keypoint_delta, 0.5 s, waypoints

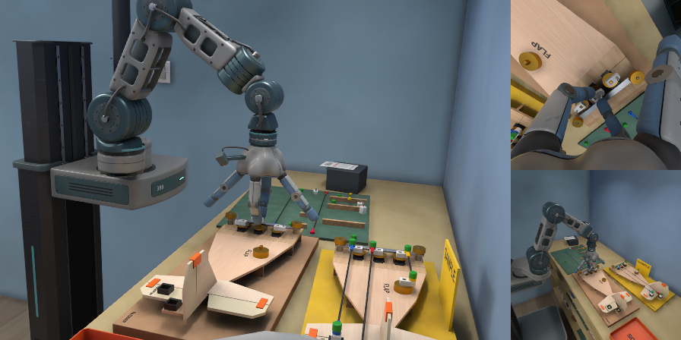R 23 362 1068, 0 100 0, 28 0 96, 11, tips 0 -14 158, 121 0 141, 0 15 157, -120 0 142. Base. Camera 1254, 1 24 97, 100 -4 0

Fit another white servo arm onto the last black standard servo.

R500512500503499510497500489t500501499i500500500m500498499r500500499 B500500500
